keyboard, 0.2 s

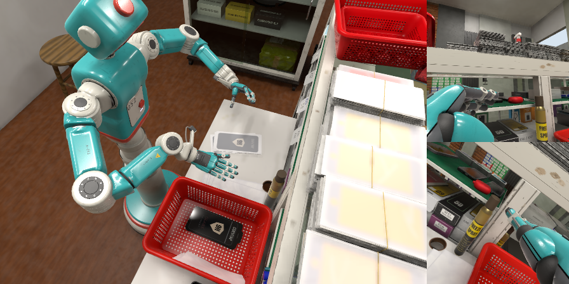R 8 659 385, 37 90 21, 85 -24 -47, 20, tips 37 68 49, 17 96 63, 2 101 67, -11 96 65, -26 80 58. L 91 656 626, -5 31 -95, -79 58 23, 63, tips 10 8 81, 14 -69 82, 3 -70 83, -8 -70 80, -19 -69 68. Camera 876, 0 82 58, 100 0 0

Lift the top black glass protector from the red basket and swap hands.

R> a27 f18 s13 i7 e15 j10
